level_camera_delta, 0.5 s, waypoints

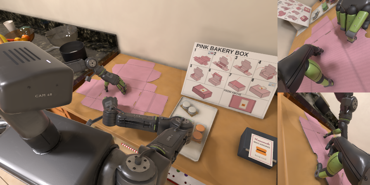R -202 701 606, 3 91 41, -33 -38 86, 33, tips 21 13 108, 16 78 107, 6 44 74, -10 40 66, -21 39 60. L -193 698 745, 3 100 2, -98 3 22, 96, tips 13 8 123, 21 -106 124, 3 -104 126, -13 -107 122, -28 -104 102. Base. Camera 714, -5 69 72, 100 7 0

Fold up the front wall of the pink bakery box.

R506477511515500494482t490507497i499500500m500500500r500500500l500500500 L498517495498501504499t507501500m503493500 B500500500
